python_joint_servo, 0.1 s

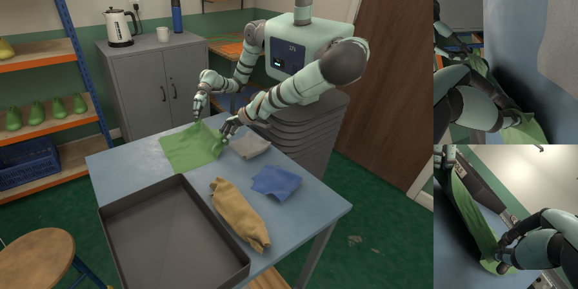R joints 9 21 -9 128 -159 62 150, 461 -121 50, 41 32 -85, 67 53 52, 0, tips 14 44 103, 18 56 105, 4 33 103. L joints 107 57 -121 128 14 -38 53, 460 80 51, 65 5 -76, 5 99 11, 0, tips 13 -34 105, 18 -40 105, 3 -40 106. Torso joints 202. Base. Camera 854 686 576, -41 -68 -60, -85 52 -1
right.servo_j([0.156, 0.369, -0.165, 2.236, -2.772, 1.087, 2.615])
right.gripper.move(0.000)
right.move_thumb(0.014, 0.044, 0.103)
right.move_index(0.018, 0.056, 0.105)
right.move_middle(0.004, 0.033, 0.103)
left.servo_j([1.870, 0.987, -2.107, 2.235, 0.247, -0.667, 0.924])
left.gripper.move(0.000)
left.move_thumb(0.013, -0.034, 0.105)
left.move_index(0.018, -0.040, 0.105)
left.move_middle(0.003, -0.040, 0.106)
torso.move(0.202)
base.move(0.000, 0.000, 0.000)

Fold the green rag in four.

right.servo_j([0.138, 0.355, -0.161, 2.242, -2.769, 1.080, 2.593])
right.move_thumb(0.014, 0.052, 0.100)
right.move_index(0.017, 0.047, 0.103)
left.servo_j([1.859, 0.987, -2.103, 2.247, 0.242, -0.690, 0.929])
left.move_thumb(0.017, -0.065, 0.089)
left.move_index(0.015, -0.020, 0.094)
left.move_middle(0.004, -0.029, 0.100)
